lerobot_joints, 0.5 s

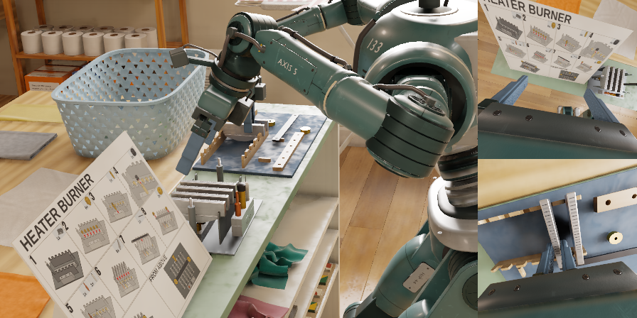R joints 86 70 -103 91 89 -74 28, 448 -427 51, 0 0 -100, -12 -99 0, 14. L joints 0 101 26 129 97 -81 39, 386 336 313, 47 -3 -88, -7 -100 -1, 110. Torso joints 379. Base. Camera 88 1441 792, 19 -90 -40, -98 -18 -5
{"right_j1.pos": 86.5, "right_j2.pos": 70.2, "right_j3.pos": -102.6, "right_j4.pos": 91.2, "right_j5.pos": 88.5, "right_j6.pos": -74.4, "right_j7.pos": 28.5, "right_grip.pos": 13, "left_j1.pos": 0.1, "left_j2.pos": 101.0, "left_j3.pos": 26.3, "left_j4.pos": 128.7, "left_j5.pos": 97.5, "left_j6.pos": -81.3, "left_j7.pos": 39.5, "left_grip.pos": 100, "t1.pos": 378.6, "forward.pos": 0.0, "left.pos": 0.0, "turn_left.pos": 0.0}

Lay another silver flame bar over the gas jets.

{"right_j1.pos": 87.9, "right_j2.pos": 70.8, "right_j3.pos": -101.6, "right_j4.pos": 92.2, "right_j5.pos": 88.8, "right_j6.pos": -76.7, "right_j7.pos": 28.7, "right_grip.pos": 0, "left_j1.pos": 0.2, "left_j2.pos": 100.9, "left_j3.pos": 26.3, "left_j4.pos": 128.7, "left_j5.pos": 97.5, "left_j6.pos": -81.4, "left_j7.pos": 39.5, "left_grip.pos": 100, "t1.pos": 378.7, "forward.pos": 0.0, "left.pos": 0.0, "turn_left.pos": 0.0}
